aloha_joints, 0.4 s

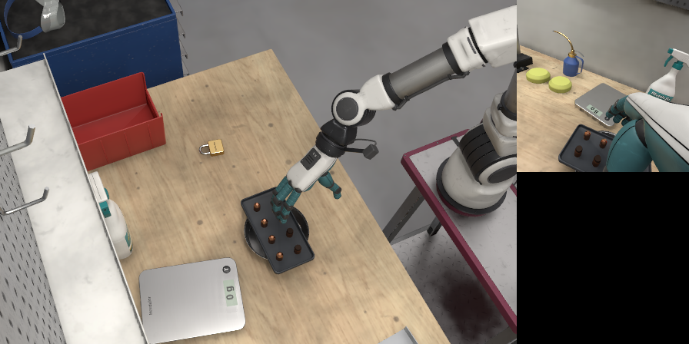R joints 11 1 -8 129 61 30 -62, 732 -133 162, 1 31 -95, 100 2 2, 96, tips 15 -20 118, 21 114 120, 4 115 120, -13 116 116. Camera 1106 343 1300, -23 -45 -86, -91 41 3
[0.185, 0.019, -0.133, 2.249, 1.057, 0.530, -1.088, 1.00, 0.015, -0.020, 0.118, 0.021, 0.114, 0.120, 0.004, 0.115, 0.120, -0.013, 0.116, 0.116]

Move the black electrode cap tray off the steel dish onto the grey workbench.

[0.120, 0.126, -0.094, 2.210, 0.997, 0.281, -1.079, 1.00, 0.015, -0.021, 0.118, 0.021, 0.115, 0.119, 0.004, 0.116, 0.120, -0.013, 0.116, 0.116]
